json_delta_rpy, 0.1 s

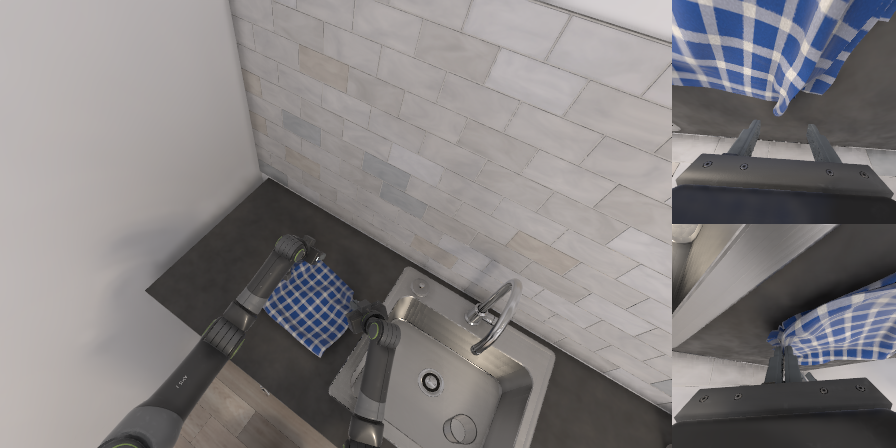R 709 102 230, 38 60 -71, -85 53 0, 2. L 787 320 237, 56 0 -83, 0 100 0, 66. Camera 313 -25 1267, 49 28 -83, 56 -83 6

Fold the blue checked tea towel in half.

{"right": {"grip": 0.00}, "left": {"position": {"x": -0.2, "y": 0.1, "z": 1.5}}}
